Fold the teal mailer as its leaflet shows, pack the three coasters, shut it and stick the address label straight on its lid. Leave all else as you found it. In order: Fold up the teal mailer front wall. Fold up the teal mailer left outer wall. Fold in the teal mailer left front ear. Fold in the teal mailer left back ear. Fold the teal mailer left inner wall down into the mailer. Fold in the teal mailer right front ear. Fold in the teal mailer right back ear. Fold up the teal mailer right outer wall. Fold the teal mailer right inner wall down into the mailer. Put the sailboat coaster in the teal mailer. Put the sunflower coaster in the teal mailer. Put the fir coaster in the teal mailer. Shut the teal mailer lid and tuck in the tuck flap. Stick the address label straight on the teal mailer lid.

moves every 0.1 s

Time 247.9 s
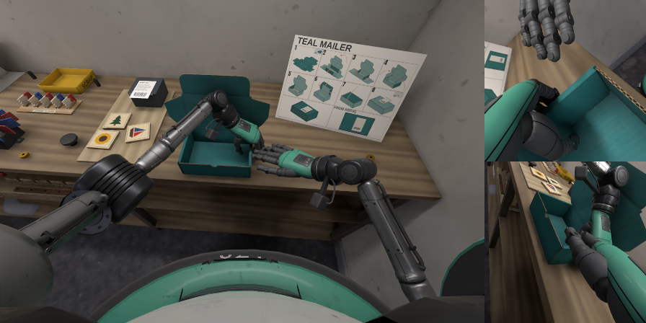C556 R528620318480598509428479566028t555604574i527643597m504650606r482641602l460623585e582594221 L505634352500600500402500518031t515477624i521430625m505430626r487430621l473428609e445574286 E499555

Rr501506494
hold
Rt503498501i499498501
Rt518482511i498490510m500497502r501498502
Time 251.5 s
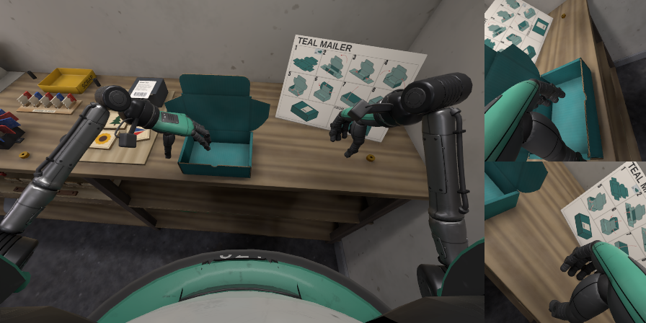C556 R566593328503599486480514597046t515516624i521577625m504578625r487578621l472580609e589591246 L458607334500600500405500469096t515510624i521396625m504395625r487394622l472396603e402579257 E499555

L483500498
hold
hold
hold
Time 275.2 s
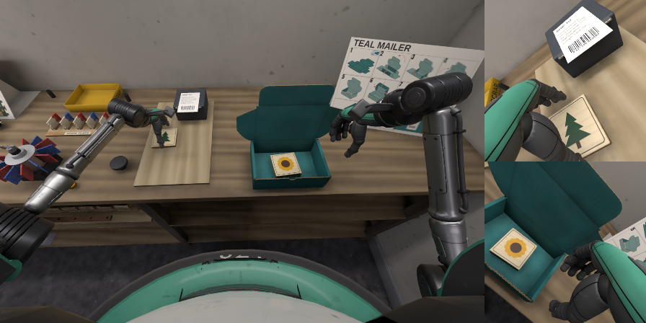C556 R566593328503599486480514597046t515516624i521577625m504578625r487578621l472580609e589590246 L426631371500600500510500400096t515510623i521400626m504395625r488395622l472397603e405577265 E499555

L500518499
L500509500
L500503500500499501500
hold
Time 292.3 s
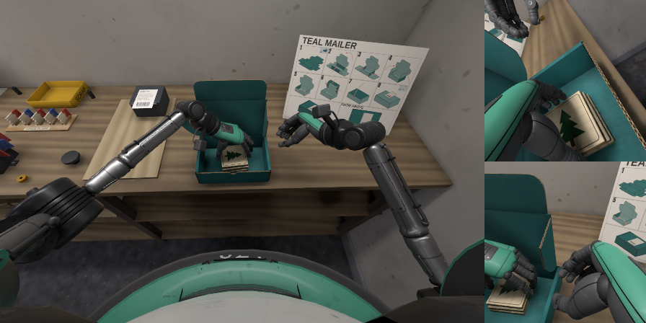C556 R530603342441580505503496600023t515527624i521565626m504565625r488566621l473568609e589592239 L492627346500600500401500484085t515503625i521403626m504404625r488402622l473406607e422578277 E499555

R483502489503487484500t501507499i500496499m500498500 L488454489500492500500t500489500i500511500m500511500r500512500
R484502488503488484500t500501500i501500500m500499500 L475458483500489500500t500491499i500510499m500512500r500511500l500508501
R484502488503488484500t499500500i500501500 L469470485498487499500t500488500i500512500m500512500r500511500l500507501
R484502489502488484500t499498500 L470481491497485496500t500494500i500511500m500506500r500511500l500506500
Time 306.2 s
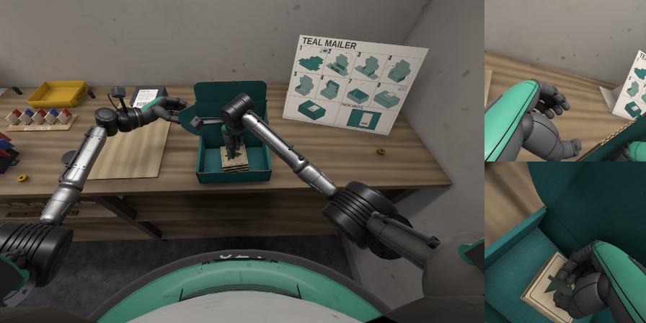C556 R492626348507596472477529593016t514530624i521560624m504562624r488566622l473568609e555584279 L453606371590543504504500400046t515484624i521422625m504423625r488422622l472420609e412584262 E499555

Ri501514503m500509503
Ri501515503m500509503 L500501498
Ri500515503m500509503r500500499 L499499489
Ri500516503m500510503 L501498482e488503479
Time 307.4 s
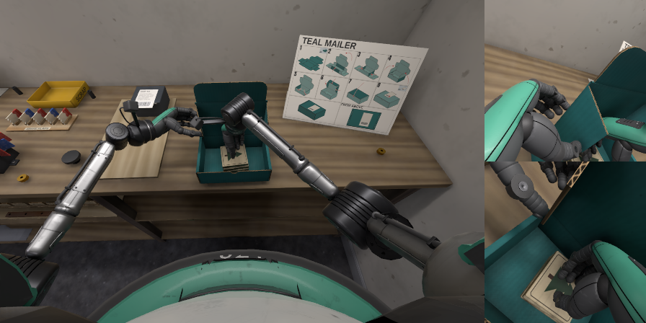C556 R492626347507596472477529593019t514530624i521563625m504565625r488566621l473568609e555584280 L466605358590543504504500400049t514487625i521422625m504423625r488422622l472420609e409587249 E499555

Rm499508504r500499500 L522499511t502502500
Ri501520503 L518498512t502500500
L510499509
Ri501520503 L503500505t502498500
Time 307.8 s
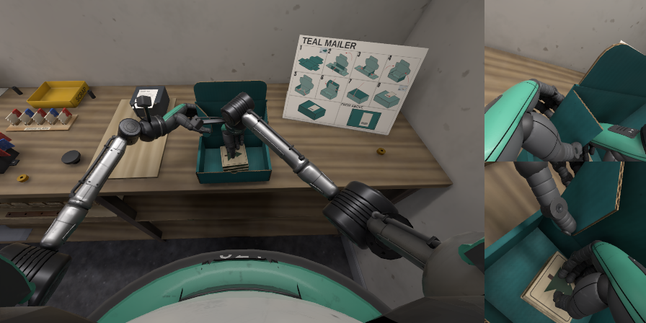C556 R492626347507596472477529593020t514530624i521564625m504565626r488565621l473568609e555584280 L472604361590543504504500400051t514488625i521422625m504423625r488422622l472420609e412588253 E499555

Lt503497500
Lt501500500i500505500m500504500r500505500l500503500
Lt501500500l500504500
Rm499508503 Li500505500m500505500r500506500l500504500
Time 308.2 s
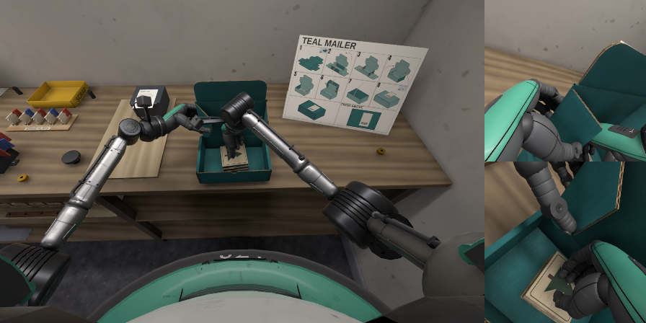C556 R492626347507596472477529593020t514530624i521564625m504565626r488565621l473568609e555584280 L472604361590543504504501400047t514488624i521427625m504426625r488426622l472423609e412588253 E499555

Li500505500m500504500r500506500l500504500
Rm499508502 Li500505500m500504500r500506500l500504500
Li500505500m500504500r500506500l500504500
Ri502520502 Li500506500m500504500r500506500l500505500
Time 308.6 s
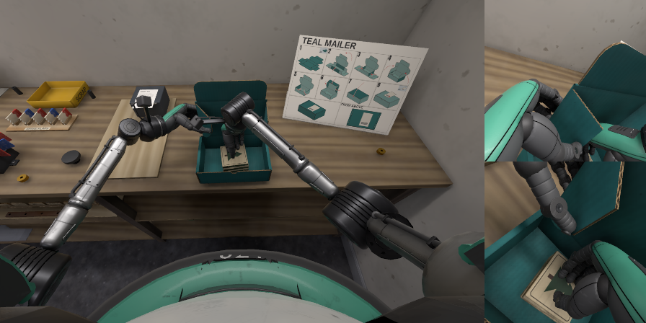C556 R492626347507596472477529593020t514530624i521564625m504565625r488565621l473568609e555584280 L472604361590543504504501400041t514488624i521433626m504431625r488433622l472428609e412588253 E499555

Li500506500m500504500r500506500l500505500
Li500506500m500504500r500506500l500505500
Ri502521503 Li500506500m500504500r500506500l500505500
Li500504500m500504500r500506499l500506500
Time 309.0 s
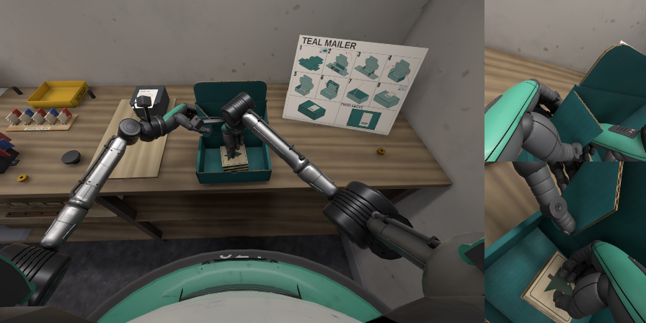C556 R492626347507596472477529593020t514530624i521564625m504566625r488565621l473568609e555584280 L472604361590543504504501400037t514489624i521439626m504436625r487439623l472434610e412588253 E499555

Li500500499m500504500r500501499l500506500
Lm500504500l500506500
Lm500505500l500506500
Ri501521502m500506502 Lt501492500i500502500m500501500l500503500
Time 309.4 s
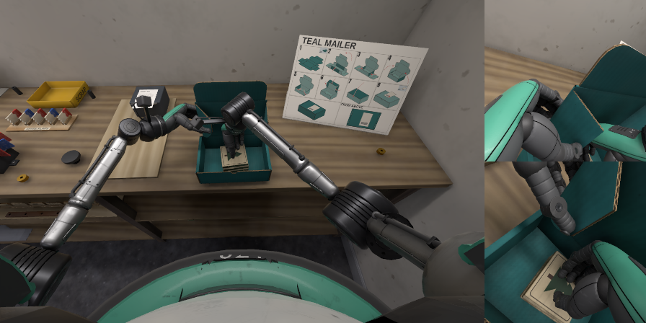C556 R492626347506596472477528593021t514530624i521564625m504566625r488565621l473568609e555584280 L472604361590543504504501400035t514489624i521438625m504439626r487439622l472441610e412588253 E499555

Lt502478497i500509498m500503498r500503499
Lt503466493i500514495m500506496r501504499
Rm500505502r500501501 Lt503466490i499517493m500509495r501506498l501502499
Lt502477492m500509496r501506498l501503499
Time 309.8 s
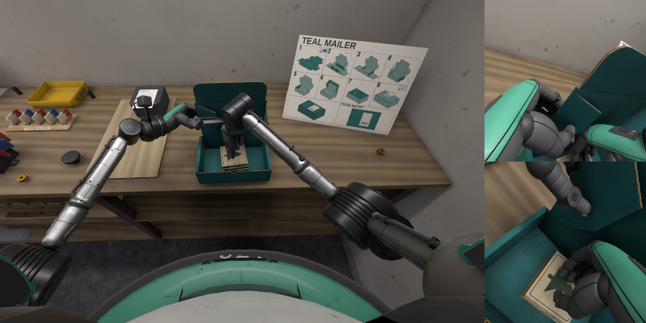C556 R492626347506596473476528593021t514530624i521564625m504566625r488565622l473568609e555584279 L472604361590543504504501400003t516461619i521443624m504442623r488442621l473442609e412588253 E499555

Lt501484494i499519493m501512496l501504499
Ri501521503 Lt501488496i499519494m501512497
Ri501522503m500504503 Lt501486495i498520493m501513496l501503499
Rr500500499 Lt501484494i498520492r500504499l501503499
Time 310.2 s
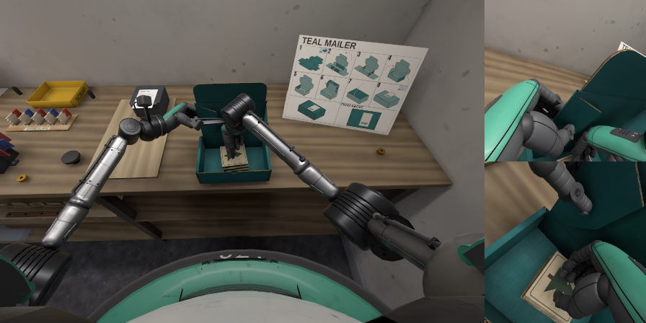C556 R492626347506596473477527593020t514530624i521564626m504566626r488566622l473568609e555584279 L472604361590543504504501400002t516462621i523446625m505445625r488444620l473445609e412588253 E499555

Lt501490497i500512496m500507497r500502499l501501500
Ri501522502m501504502r500500499 Lt500498499i497502499m500500499r500499500l500499500
Lt500500499i499498499m500498499r500498500
Lt500501499i499498499m500498499r500498500l500498500
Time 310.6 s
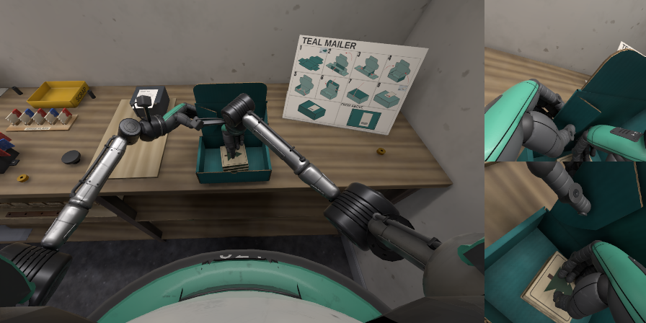C556 R492626347506596474477527593020t514530624i521564626m504566626r488565621l473568609e555584279 L472604361590543504504501400006t516464621i521443626m505442625r488442621l473443609e412588253 E499555

Lt500502500i499499499m500499499r500498500l500498500
Rm500503501r500500501 Lt500502500i499499500m500499500r500498500l500497500
Lt500509502i499490500m500491500r500492500l499493500
Lt500519503i500482499m500483500r500484500l498482500
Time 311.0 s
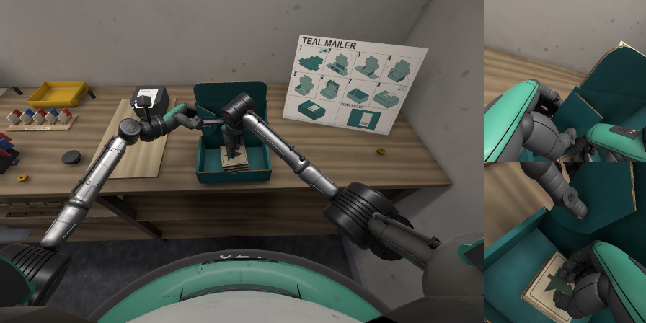C556 R492626348506596473477528593020t514530624i521564626m504565626r488565622l473568609e555584279 L472604361590543504504501400020t515471622i520436625m505436625r488436621l472437609e412588253 E499555

Lt500523503i500482499m500483500r500488500l500485500
Rm499503501 Lt500521501i501491500m500491500r500490500l500488500
Ri501523502 Lt500514500l501495500
Ri501523501
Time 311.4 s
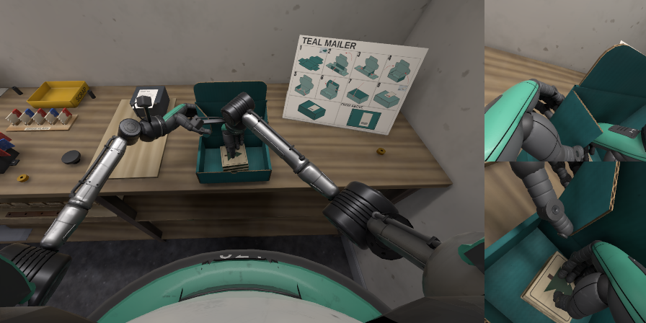C556 R492626348506596472477528593020t514530624i521564626m504565626r488565622l473568609e555584280 L472604361590543504504500400056t515495624i521423625m504423625r488423621l472422609e412588253 E499555

Lt501502500i500501500
Lt501499500r500500501
Ri501523502m500502501 Lt501496500
Lt500494500
Lt500493500
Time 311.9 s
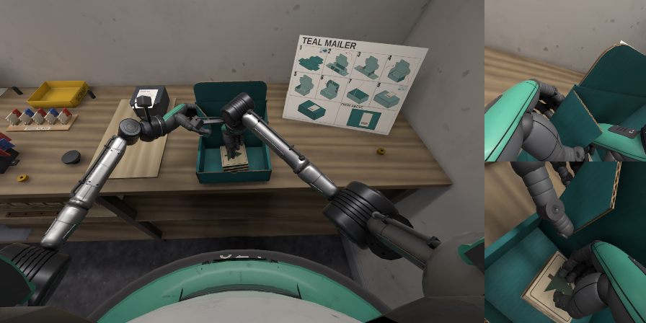C556 R492626347507596472476529593020t514530624i521565624m504565625r488565622l473568609e555584280 L472604361590543504504500400055t515494624i521424625m504423625r488423622l473421609e412588253 E499555

Lt500493501
Ri501523503 Lt500493501
Lt500493500
Lt500494500
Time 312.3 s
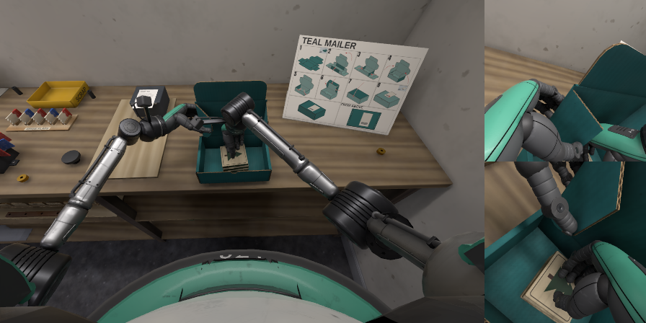C556 R492626347506596472476529593020t514530624i521564625m504565625r488565622l473568609e555584280 L472604361590543504504500400049t515488625i521424625m504423625r488423622l473421609e412588253 E499555

Lt500495500
hold
hold
hold
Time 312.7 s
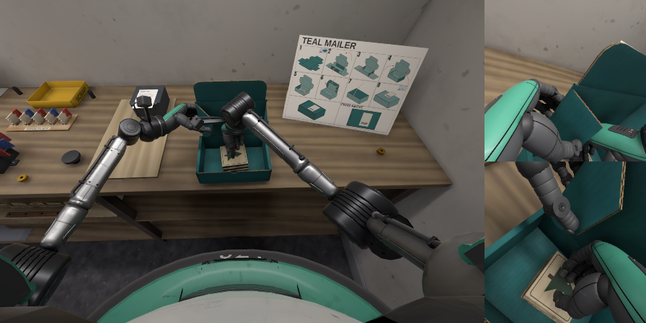C556 R492626347506596472476529593020t514530624i521565625m504565625r488565622l473568609e555584280 L472604361590543504504500400046t515485625i521424625m504423625r488423622l473421609e412588253 E499555

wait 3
Ri501522503 L500502503t500499499
Rm500501502 L500502504
hold
Rm500501501 Lt500499500
hold
Ri501523502
Rm500502500 L494498504500499501500
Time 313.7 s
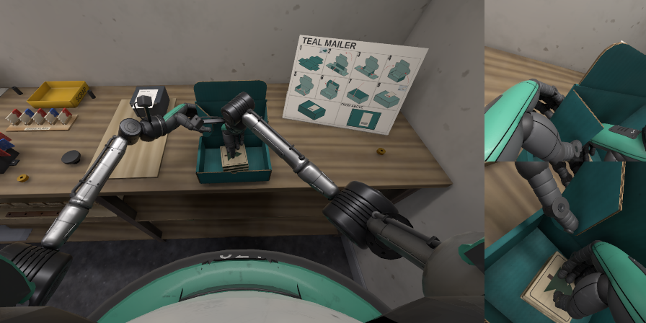C556 R492626348506596472477529593020t514530624i521564626m504565626r488565622l473568609e555584280 L472604361590543504504500400047t515486624i521424625m504423625r488423622l473421609e412588253 E499555

L485494506500499503500
Ri501524502 L471493507500499504500
L459494507499500504500i500501500m500501500r500502500l500501500
R503511497503500499500 L460486506499500508500t500497500r500504500l500503500
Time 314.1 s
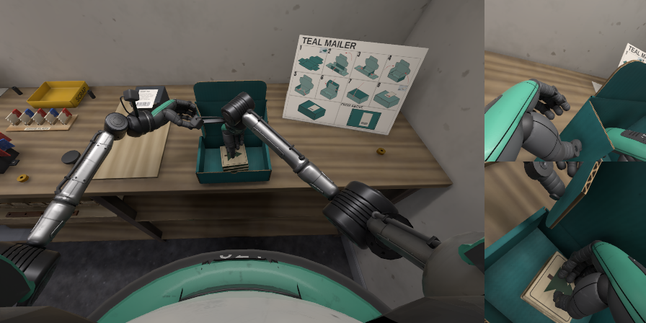C556 R492626348506596472476529593020t514530624i521564625m504565625r488565622l473568609e555584280 L462602363588547505505501400046t515485624i521424625m504423625r488424622l473422609e407585253 E499555

R503509495511500501500 L469474506499500514500t501487499i500506500m500503500
R504504492516499503500i501524502 L481465504499500518500t500496500i500503500m500503500
R504497490516499504500m500499500 L490464502499500520500t500495500i500503500r500503500l500504500
R502486485513499503500 L496466501499500520500t500488497i500507498m500505499
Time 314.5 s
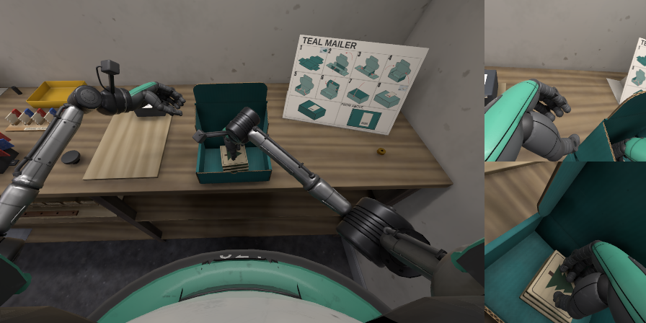C556 R493625345502600492475509596030t514530624i522582628m504566626r488565622l473568609e563589272 L452590363575566504505500400036t516478624i521428625m505427625r488428622l473425609e398576256 E499555

R501473480509499502500t501489500i500505498m500508499r500509500l500510500e517504488 L500467500499500519500t499498500i500502500m499503500
R508471471504497501500i499493499m500510500r500510500e522502489 L507468498501500518500t500496499i500503500
R518479464501494500500i499489499m500509500r500509500l500509500 L516468496502500519500t500506502i500497501
R530489463499491500500t500490500i499496499m500509500r500510500l500507500 L528470493503499519500i500499500
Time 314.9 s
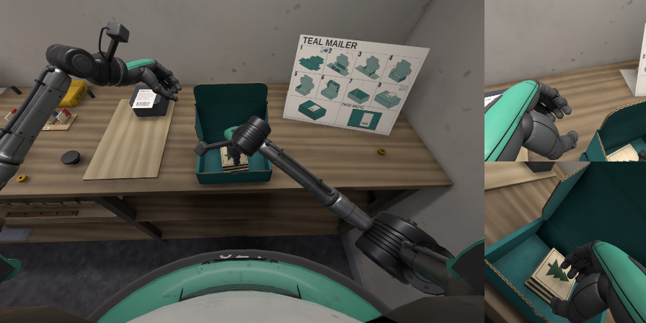C556 R496615334500600501471500596043t515520624i521581626m504575625r488575622l473577609e572590265 L454578363555583505506502400027t515473623i521431625m504430625r488429622l473428609e395568263 E499555

R539494469499490501500t500487501i500506499m500512500r500513500l500512500 L539470492503499519500
R543498481498497505500t500483500i500514499m500516499r500515500l500514498 L547474491503500518500t500501500
R541500493497505511500t500482500i500517500m500517500r500517499l500514496 L550476491503500516500
R538501502497510514500t500485500i500515500m500515500r500514499l500511495 L552480490503499515500
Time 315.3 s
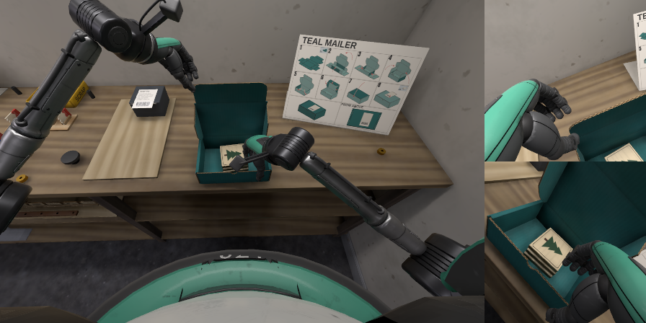C556 R511614326493600499466499594075t515502624i521592626m504592625r488592622l473593608e589588254 L470567360533594509506508400031t515476624i521430625m504430625r488429622l473428609e403564276 E499555

R536502506497512515500r500510500l499508497 L551482490502499514500
R535502509497512515500 L536487492501500509500
R534502512497512515500 L516494496501500504500
R531502515497512515500
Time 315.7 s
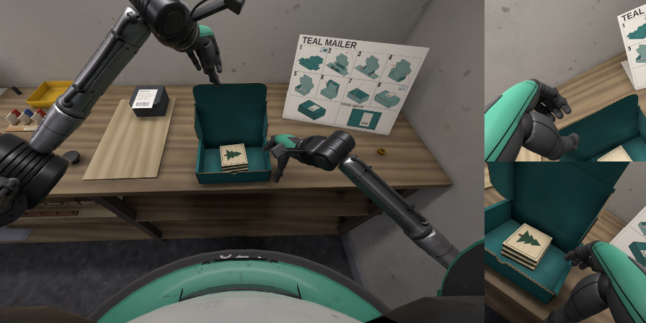C556 R525614329471596498483497598093t515493625i521602626m504601625r488602622l472601604e599585244 L484562357519597512506511401031t515476624i521430625m504430625r488429622l473428609e413561287 E499555

R528503517497512515500
R524503520497512515500
R522503524497511514500
R519502533498505513500
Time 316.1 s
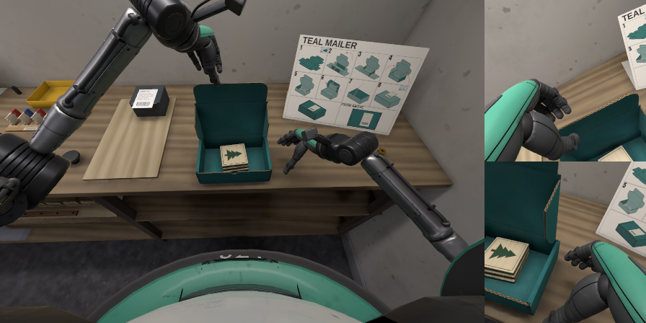C556 R535615337451587500500500600093t515493625i521601626m504601625r488602622l472601604e602584240 L484562357520597512506511401031t515476624i521430625m504430625r488429622l473428609e414561287 E499555

R516501542499499512500t500498499i500502499m500503500r500502500l500502499
R511502543499493511500t500495499i500504499m500506500r500505500l500504498
R507504537499490511500m500505500
R504508526499487511500
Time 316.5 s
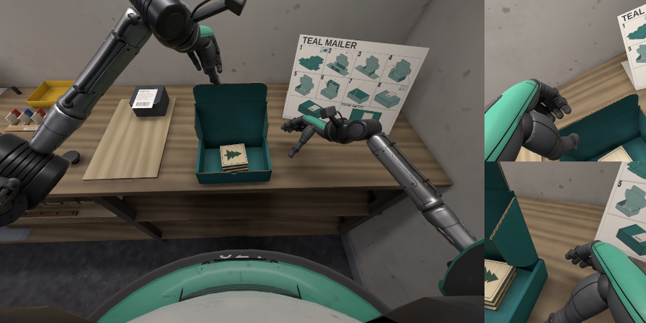C556 R539616353438578494492501600096t515489623i521605624m504606625r487606622l472604603e600582252 L484562357520597512505511401031t515476624i521430625m504430625r488429622l473428609e414561286 E499555

R500512516499486512500i500501500
R493515509499486511500
R486517506499486508500
R472520505499485505500
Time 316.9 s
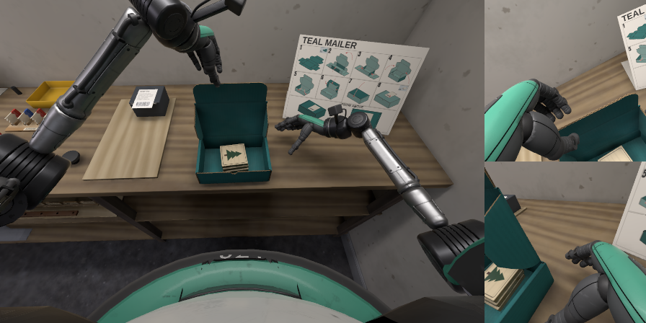C556 R537621358429568479472501596096t515488623i521605624m504606625r487607622l472604602e592583263 L484562357520597512505511401031t515476624i521430625m504430625r488429622l473428609e413561287 E499555

R459521505500485503500
R459516503500487502500
R470510500500490501500
R483505494500494500500
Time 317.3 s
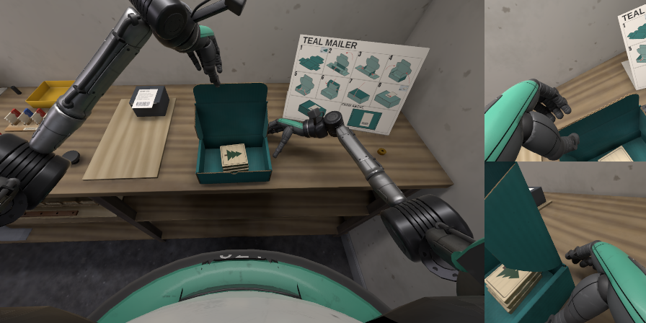C556 R522628358432564465455500589096t515488623i521605625m504606625r487607622l472604602e580583273 L484562357520597512505511401031t515476624i521430625m504430625r488429622l473428609e414561286 E499555

R492501487
R497500488
hold
hold
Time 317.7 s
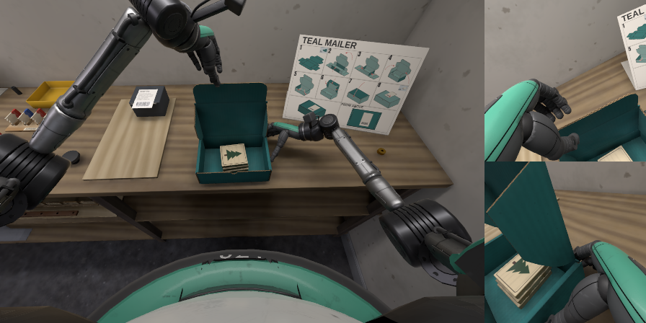C556 R520628355433565464453500588096t515488623i521605625m504606625r487607622l472604602e580585271 L484562357520597512505511401031t515476624i521430625m504430625r488429622l473428609e413561287 E499555

hold
hold
hold
R500499499 L501499498
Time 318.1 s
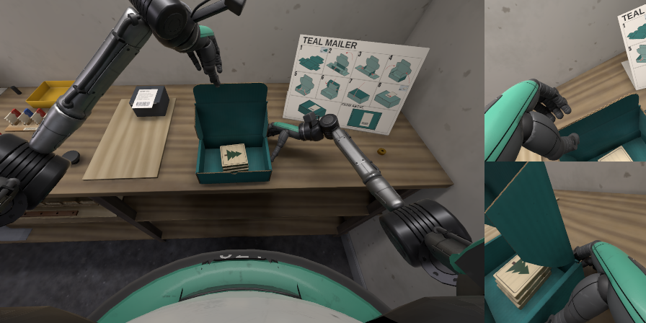C556 R520628355433565464453500588096t515488623i521605625m504606625r487607622l472604602e580585271 L484562357520597512505511401031t515476624i521430625m504430625r488429622l473428609e414561286 E499555

R500498498 L501498497
hold
hold
hold
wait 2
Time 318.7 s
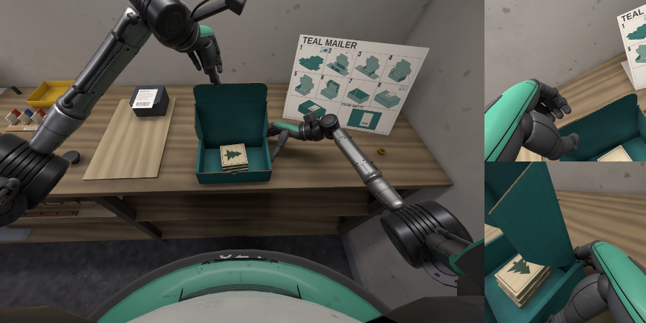C556 R520628355433565464453500588096t515488623i521605625m504606625r487607622l472604602e581585270 L484561356520597512505511401031t515476624i521430625m504430625r488429622l473428609e414561286 E499555

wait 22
L503500501499500500500
L518502506497500500500
L534504511495500500500
R501500500 L540508512494500500500
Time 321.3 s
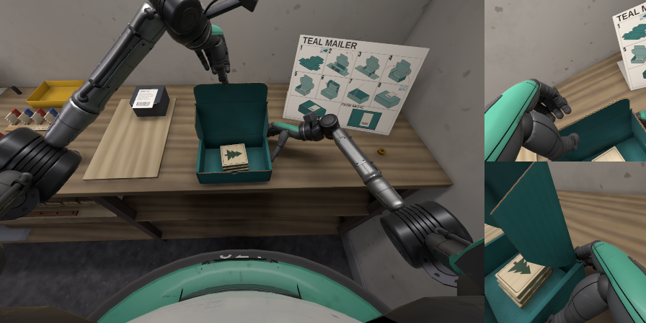C556 R520628355433565464453500588096t515488623i521605625m504606625r487607622l472604602e581585271 L491562358520598508505507400031t515476624i521430625m504430625r488429622l473428609e420560290 E499555

L535511511494500500500
L521516506496500499500
L507519502498500499500e503503499
L499525500
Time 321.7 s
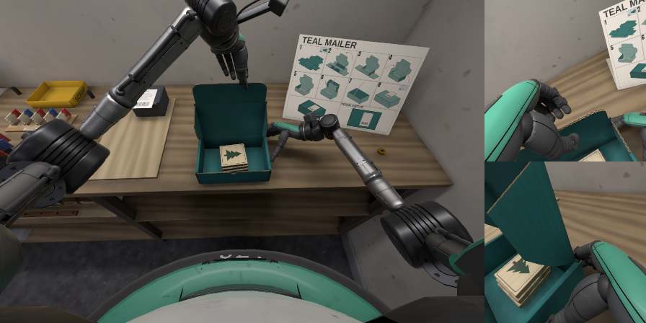C556 R520628354433565464453500588096t515488623i521605625m504606625r487607622l472604602e580585270 L501569361520598501505500400031t515476624i521430625m504430625r488429622l473428609e428560293 E499555

L498526500500500500500
L499519499
L501507500
hold
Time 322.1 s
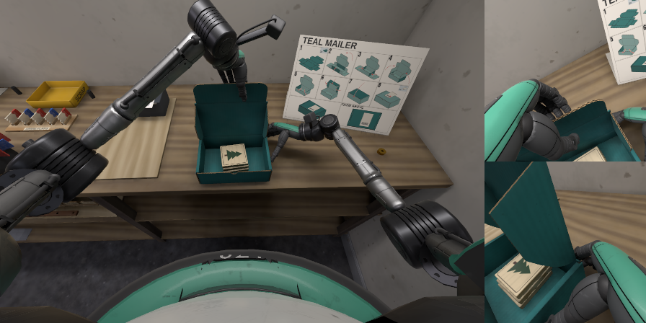C556 R520628354433565464453500588096t515488623i521605625m504606625r487607622l472604602e581585270 L500576361520598501505500400031t515476624i521430625m504430625r488429622l473428609e427563291 E499555

Lt500498500i500501500m500502500r500503500l500503500
Lt500496500i500503500m500505500r500506500l500505500
Lt500496500
Lt500496500i500503500m500505500r500506500l500505500
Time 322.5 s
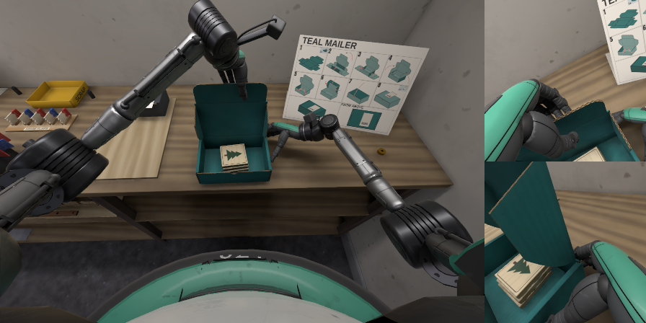C556 R520628355433565464453500588096t515488623i521605625m504606625r487607622l472604602e581585270 L501576361520598501505500400025t515473624i521432625m504434625r488434622l473432609e427563291 E499555

Lt500496500i500503500m500505500r500506500l500505500
Lt500496500i500503500m500505500r500506500l500505500
Lt500496500i500503500m500505500r500506500l500505500
Lt499496500i500503500m500505500r500506500l500505500
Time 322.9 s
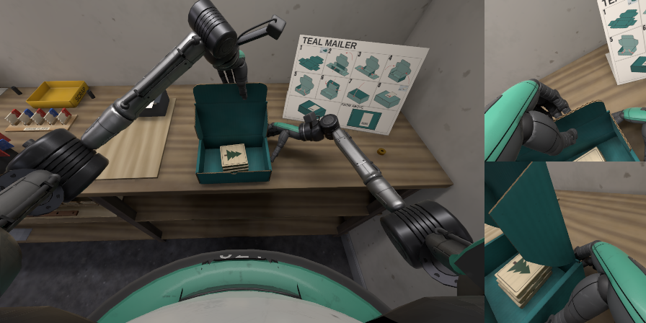C556 R520628355433565464453500588096t515488623i521605625m504606625r487607622l472604602e581585270 L501576361520598501505500400016t516468624i521436625m504439625r488441622l473438609e427563291 E499555

Lt499496500i500503500m500505500r500506500l500505500
Lt500496500i500503500m500505500r500506499l500506500
R500500500 Lt500496500i500503500m500505500l500506500
Lt500496500i500503500m500505500
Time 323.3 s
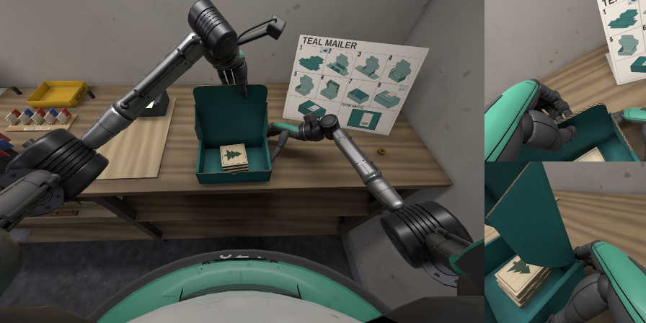C556 R520628355433565464453500588096t515488623i521605625m504606625r487607622l472604602e581585270 L501576361520598501505500400006t515464624i521440625m504446625r488448622l473445610e427563291 E499555

Lt500501500i500504500r500501500
Lt500501500
Li500504501m501500500
Li500504501
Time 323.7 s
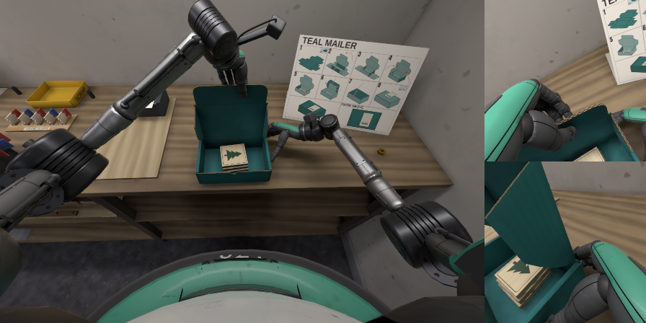C556 R520628355433565464453500588096t515488623i521605625m504606625r487607622l472604602e581585270 L501576361520598501505500400004t515465625i521443625m504448626r488448622l473447609e427563291 E499555

Li500505500
Lt501493498i500503498m500502499l500503500
Lt502482494i500507496m500505497r500502499
Lt503473489i499511494m500508496r500504498
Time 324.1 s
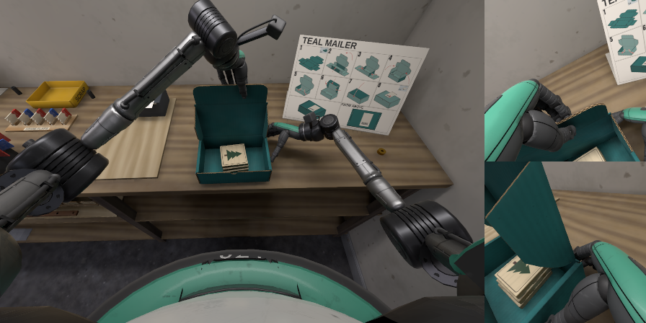C556 R520628355433565464453500588096t515488623i521605625m504606625r487607622l472604602e581585270 L501576361520598501505500400000t515463624i521448624m504448625r488448622l473449610e427563291 E499555

Lt503473488i499512495m500509496r501505498l500502499
hold
hold
Li499512494
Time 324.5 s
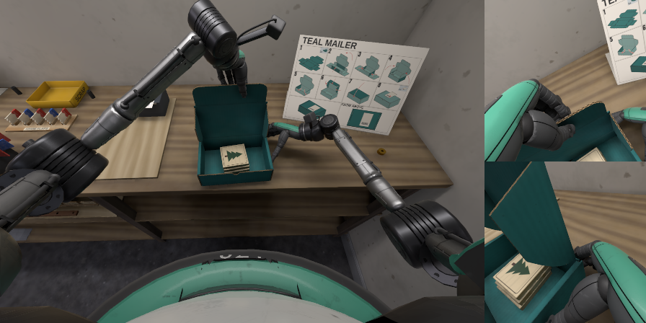C556 R520628355433565464453500588096t515488623i521605625m504606625r487607622l472604602e581585270 L501576361520598502505501400000t515461624i520449624m503449625r488449622l472450609e427563291 E499555

hold
hold
hold
L500500496507500500500
L500501492515500501500
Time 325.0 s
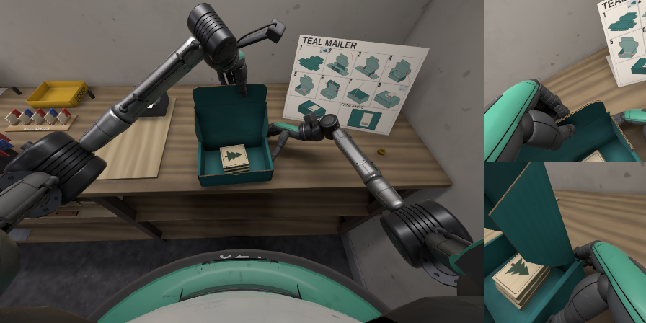C556 R520628354433565464453500588096t515488623i521605625m504606625r487607622l472604602e581585270 L500576360520598508505507400000t515461624i519448624m503449625r488450621l472450609e426563290 E499555

L500502489518499501500
L500502489519499501500
L500503490519500500500t503475489m502509495
L500504491519500500500
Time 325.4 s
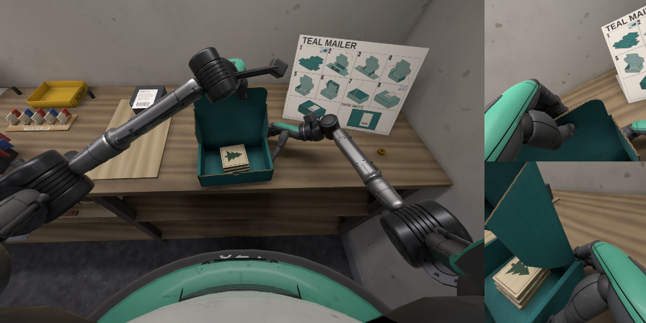C556 R520628355433565464453500588096t515488623i521605625m504606625r487607622l472604602e581585271 L501576357519592533504533406000t515461624i519448624m503449625r488450621l472450609e420568285 E499555

Rt501501500 L500505492518500501500
L500506492518499501500
L500507492519499501500e490509486
L500508493519499500500
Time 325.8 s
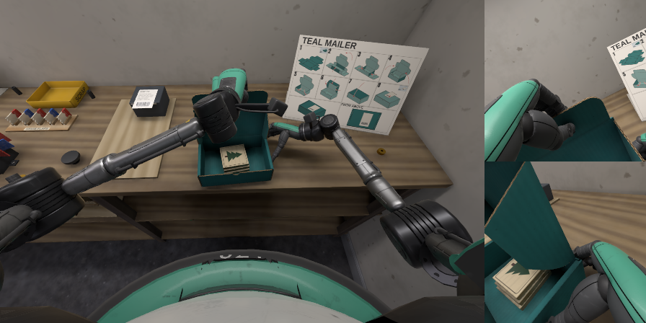C556 R520628355433565464453500588096t515488623i521605625m504606625r487607622l472604602e580585271 L501577355517581556503557418000t515460623i519447625m504449625r488450621l472449609e415572279 E499555

Rt502501500 L499509494519499500500t502476489i501514494
L499510495518499500500
Rt502501500 L499512496518499501500
Rt502502500 L500513496519499501500
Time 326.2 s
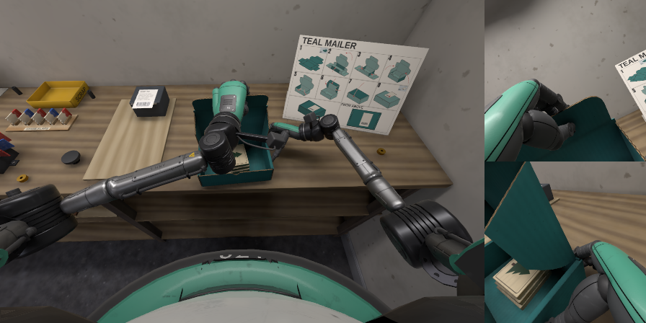C556 R520628355433565464453500588096t515489622i521605625m504606625r487607622l472604602e581585271 L501578353517564575502576435000t516460623i523447625m504449625r488450621l473448610e413576273 E499555

Rt502504501 L500515496519499500500t500477490e499509488
L500518496518499500500
L499523496518499500500
L499528495518499500500t502476489i497513494m501508496r500503498
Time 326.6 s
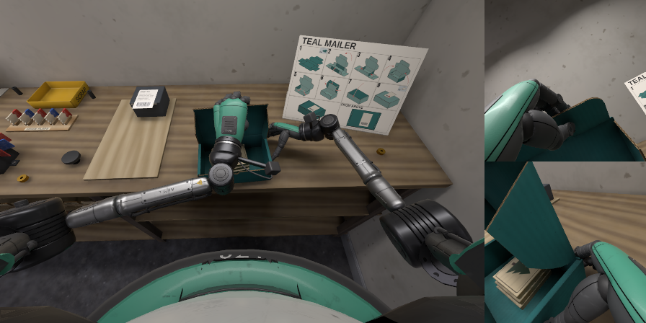C556 R520628355433565464453500588096t515490623i521606624m504606625r487607622l472604602e580585271 L501581350516541590501591458000t516459623i523447625m504448626r488448622l473448610e413580269 E499555

L499532497518499500500
L498531501518500500500
L498529504518500500500
L498528505516500500500r501505498
